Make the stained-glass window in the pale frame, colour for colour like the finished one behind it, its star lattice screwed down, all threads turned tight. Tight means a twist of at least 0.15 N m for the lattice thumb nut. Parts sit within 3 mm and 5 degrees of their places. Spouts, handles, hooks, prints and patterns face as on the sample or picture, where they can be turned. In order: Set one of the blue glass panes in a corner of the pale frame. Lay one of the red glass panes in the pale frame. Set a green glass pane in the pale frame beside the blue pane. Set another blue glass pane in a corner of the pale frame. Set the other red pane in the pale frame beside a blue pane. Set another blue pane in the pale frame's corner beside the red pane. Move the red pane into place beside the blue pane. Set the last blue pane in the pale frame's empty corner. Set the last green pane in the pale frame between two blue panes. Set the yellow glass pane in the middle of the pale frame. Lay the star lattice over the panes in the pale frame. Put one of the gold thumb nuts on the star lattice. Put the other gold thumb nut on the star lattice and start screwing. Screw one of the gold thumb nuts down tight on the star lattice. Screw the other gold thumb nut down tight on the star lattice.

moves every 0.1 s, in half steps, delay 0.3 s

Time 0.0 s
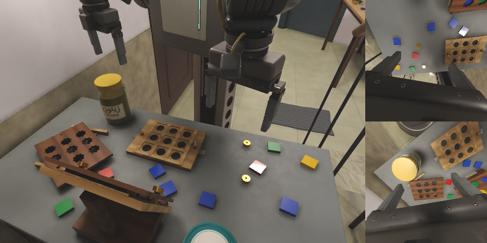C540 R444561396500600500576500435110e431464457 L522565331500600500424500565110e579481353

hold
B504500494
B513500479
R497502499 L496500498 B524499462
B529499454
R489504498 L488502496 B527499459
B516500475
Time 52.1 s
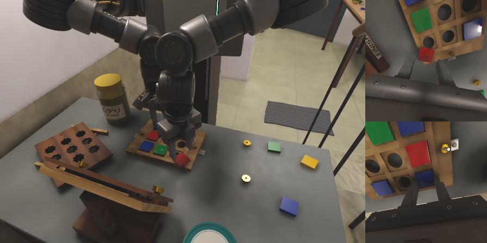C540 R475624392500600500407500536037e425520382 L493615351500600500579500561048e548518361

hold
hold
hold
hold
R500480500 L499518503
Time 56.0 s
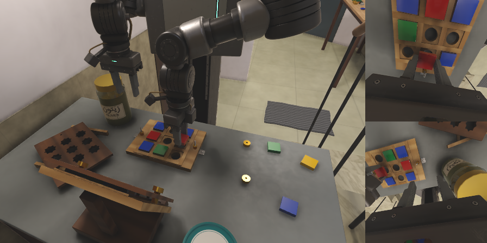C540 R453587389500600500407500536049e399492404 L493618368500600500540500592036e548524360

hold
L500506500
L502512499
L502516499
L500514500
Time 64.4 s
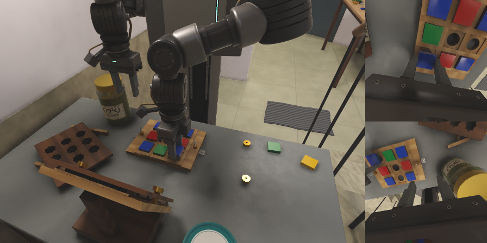C540 R453588389500600500407500536049e399492404 L489618356500600500536500593036e545526361

L500506500
L502512499
L502516499
L500514500
L500512500
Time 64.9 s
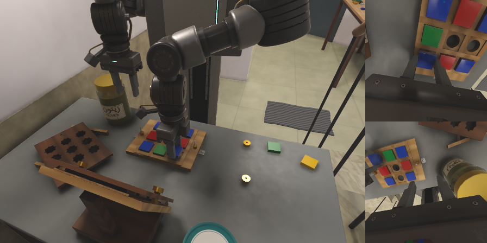C540 R453587389500600500407500536049e399492404 L488620357500600500536500593036e545527361

L500508500
L500504500
L501502502
hold
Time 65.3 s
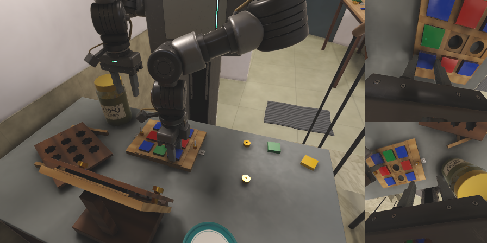C540 R453587389500600500407500536049e399492404 L488623357500600500536500593036e544530361

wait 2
L500502500500498500510
L500502500500500500505
L500502500500500500500
hold
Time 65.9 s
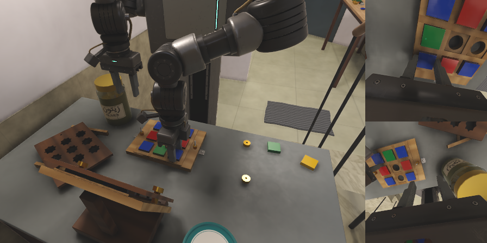C540 R453587389500600500407500536049e399492404 L488623357500600500536500593036e544530361

hold
hold
R505486489 L500480500
R508470477 L504462499
R516450460 L523442501e528448498
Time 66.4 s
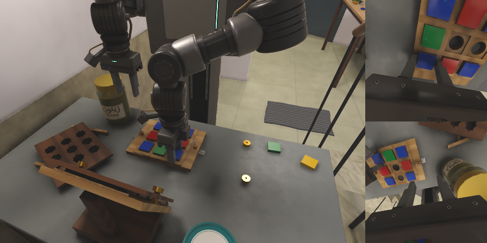C540 R453587389500600500407500536049e399492404 L488624357500600500536500593041e544530361

R521438449 L547436501e547430497
R524428444 L576448504e575438492
R524428444 L596470504e590462489
R522436448 L604488503e601482488
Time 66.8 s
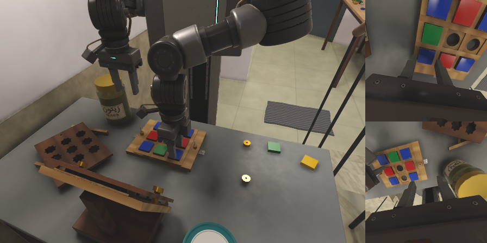C540 R454582385500600500407500536049e400489405 L490617357500600500536500593041e546525361

R518448456 L599496502e595490493
R513464469 L584500502
R506476481 L568500504
R500488490 L553500502
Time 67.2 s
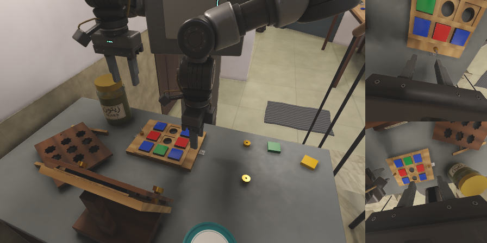C540 R459568374500600500407500536049e407482406 L507610357500600500536500593041e563516359

R499496496 L536500502
L518500502
hold
L500500500
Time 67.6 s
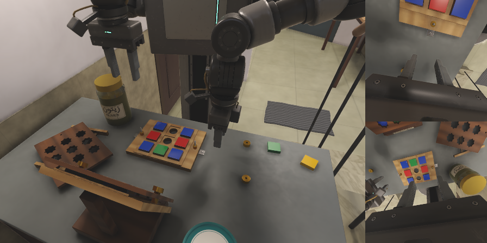C540 R461563369500600500407500536049e411479406 L521610358500600500536500593041e578515358

hold
hold
B500500505
B500500519
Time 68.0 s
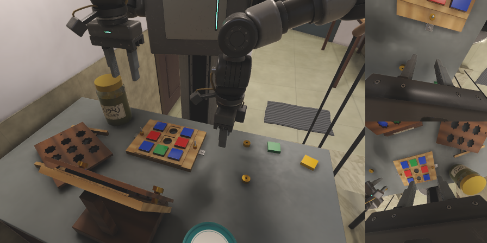C540 R461563369500600500407500536049e411479406 L525610358500600500536500593041e580515359

R503498501 B500500538
L504500499 B500500550
B500500550
B500500538
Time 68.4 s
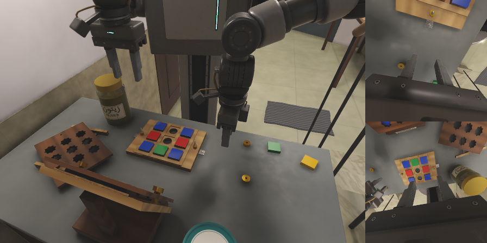C540 R464563367500600499406500533049e413479404 L528610358500600500533500594041e582515360

B499500519
B492500503
R493500500 L493498500 B478500498
R496498505 B462500498
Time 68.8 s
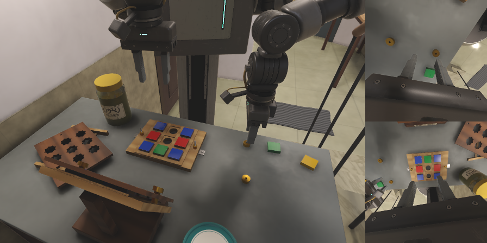C540 R480562362500600500402500521049e424479391 L545610361500600500520500598041e598515371

B450500499
B446500500
B450500500
B461500500
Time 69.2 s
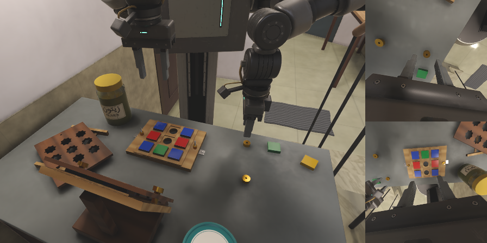C540 R479563372500600500402500521049e425479399 L544610371500600501521499598041e598515379

B476500500
B492500497
L501504494 B500500484
B502500465
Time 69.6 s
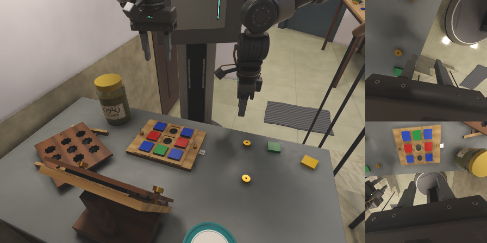C540 R479562393500600499402500521049e425479420 L544609392500600499521501598041e599515400

R494502499 L496500501 B501500448
B500500439
L495498503 B499500435
R499498503 B500500440
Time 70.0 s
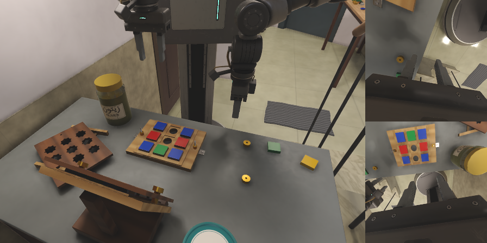C540 R472563394500600500404500527049e421479426 L537610390500600500527500596041e594515398

L502500499 B500500449
B500500467
R503500498 L503500501 B500500485
R506500498 L506500501
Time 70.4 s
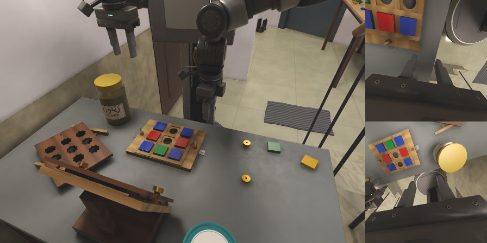C540 R451562405500600499410500544049e407479444 L514610388500600500544500590041e572515385

R506500498
hold
hold
hold
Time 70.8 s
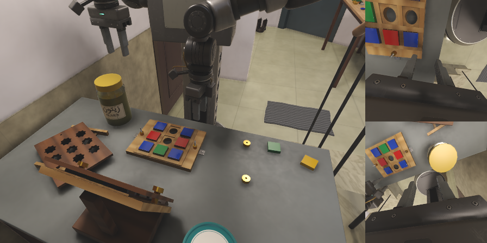C540 R447562407500600499412500548049e403479450 L509610388500600500548500588041e564515382

hold
hold
R490512490500502500539 L520504494500498500500
R478526479 L542506483
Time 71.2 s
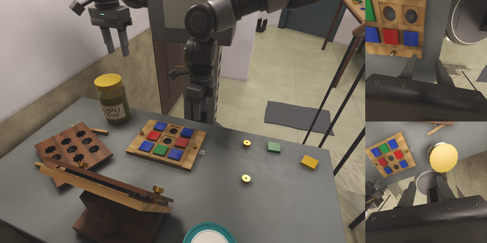C540 R447562407500600500412500548049e403479450 L509610388500600500548500588041e565515382

R464546462500504500500 L570512471500494500500
R454558452500506500500 L589514463500492500500
R447568444500510500500 L604518457500488500500
R443572442500512500500 L608518456500488500500e604510513
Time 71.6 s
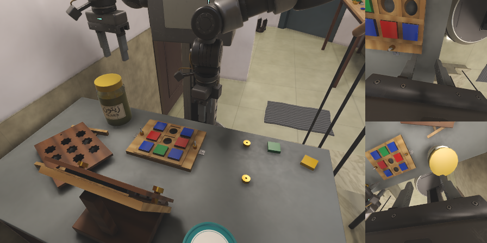C540 R444566404500600499413500549070e402481449 L515611386500600500547500588041e568516381

R442574441500512500500 L610518458500486500500e599506519
R440574442498514501500 L608516456500486500500
R442572441498514501500 L607516457500486500500
R442572441498514501500 L602516458499488498500
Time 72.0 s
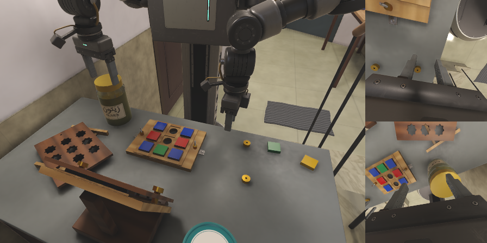C540 R434580393500600500416500555088e400491443 L536614377500600500539500592041e588519382

R443572440498514501500 L591514463499488498500
R441574439498514501500 L576512469500490500500
R442572441500514500500 L556508478500492500500
R447566444500512500500 L536506485
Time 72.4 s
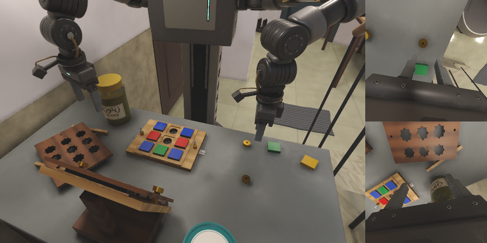C540 R422594381500600500422500562088e400502437 L556618369500600500531500595041e606521388

R454558452498510501500e527572469 L519502492499498498500
R463548460498508501500e528570473 L506500498
R471536472498506501500
R481524479500504500500
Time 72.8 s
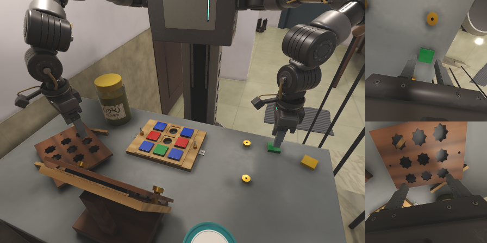C540 R410609370500600501428500569088e405516429 L567619365500600500526500596041e615524391

hold
hold
hold
R498500501
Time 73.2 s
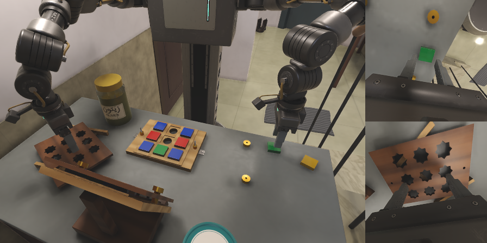C540 R405615364500600501431500572088e410527425 L567619365500600500526500597041e615524392

hold
R500500500
R500502500 L500504500500500500514
R500520500 L500520500
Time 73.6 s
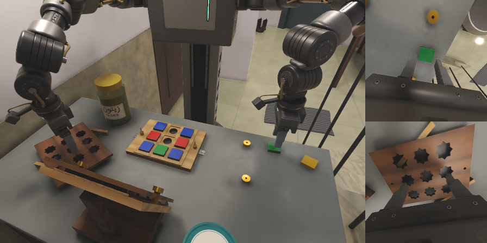C540 R405615364500600500431500572088e411528424 L567619365500600500526500597041e615524392

R498538501498500501500 L499536503e497514495
R499544498 L499540503
R499536498e502536496 L500532500
R500518500 L500518500
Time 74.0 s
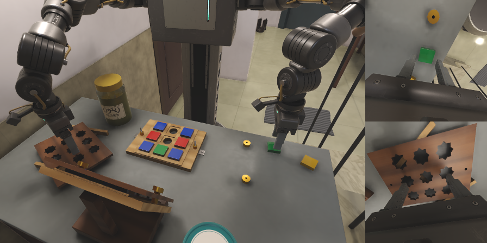C540 R405618364500600500431500572088e411529424 L567622365500600500526500597053e615524391

L500506500
hold
hold
hold
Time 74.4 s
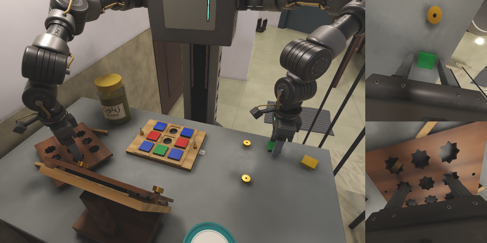C540 R405624364499600500431500572088e411535424 L567627365500600500526500597055e614528390

hold
L500500500500500500460
L500500500500500500460
L500500500500500500460
L500500500500500500462
L500496500
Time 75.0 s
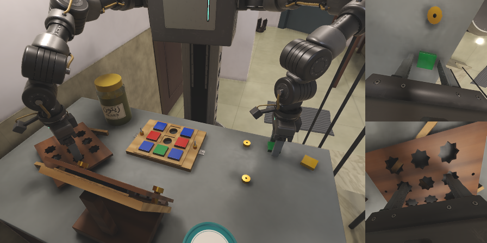C540 R405624364499600500431500572088e411535424 L567627365500600500526500597051e614528390

L498482501
L491464504
L464452511
L434450517
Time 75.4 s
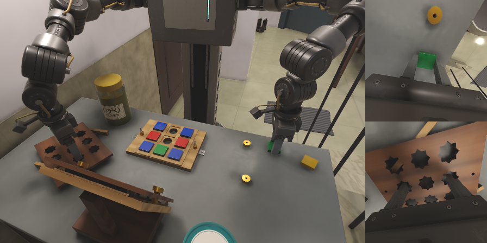C540 R405624364499600500431500572088e411535424 L567627365500600500526500597036e614528390

R498502501 L410464521500502500500e437470476
L398478525
L393492528503504501500
L392496527501506502500
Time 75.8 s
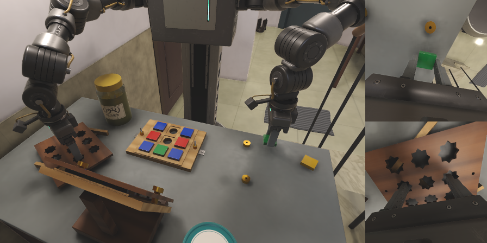C540 R405624364499600500431500572088e411535424 L561619367500600499526501597036e610523389

L393500525500506500500
L392500527500504500500
L393500528500504500500e400498486
L393498528500506500500e402496492
